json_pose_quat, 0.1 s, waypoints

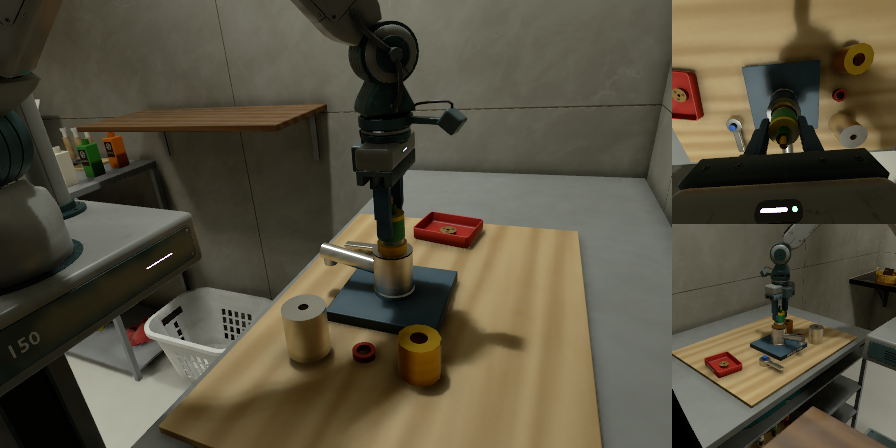R 486 275 142, -1 0 -100, 2 -100 0, 39. Base. Camera 681 -249 392, -43 81 -40, 90 43 -10
{"arm": {"position": [0.486, 0.275, 0.142], "rotation": [0.001, -1.000, -0.012, 0.003], "gripper": 0.039}, "base": [0.000, 0.000, 0.000]}

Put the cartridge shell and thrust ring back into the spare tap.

{"arm": {"position": [0.486, 0.274, 0.141], "rotation": [0.002, -1.000, -0.011, 0.001], "gripper": 0.033}}
